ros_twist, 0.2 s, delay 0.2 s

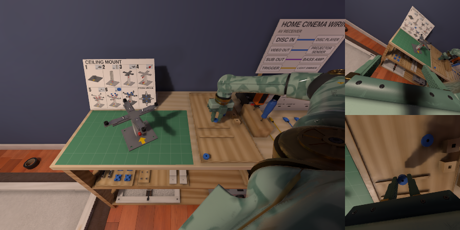R 370 -544 52, 0 0 -100, -58 -82 0, 26. L 292 367 317, 67 -56 -49, -47 -83 32, 110. Base. Head -40 43. Camera 140 -53 532, 57 -47 -68, -64 -77 0

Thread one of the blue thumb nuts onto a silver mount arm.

right_twist: {linear: {x: 0.000, y: 0.000, z: 0.000}, angular: {x: 0.00, y: 0.00, z: 0.00}}
right_gripper: {position: 0.000}
left_twist: {linear: {x: 0.000, y: 0.000, z: 0.000}, angular: {x: 0.00, y: 0.00, z: 0.00}}
left_gripper: {position: 0.110}
cmd_vel: {linear: {x: 0.000, y: 0.000}, angular: {z: 0.00}}
head: {pan: 0.00, tilt: 0.00}
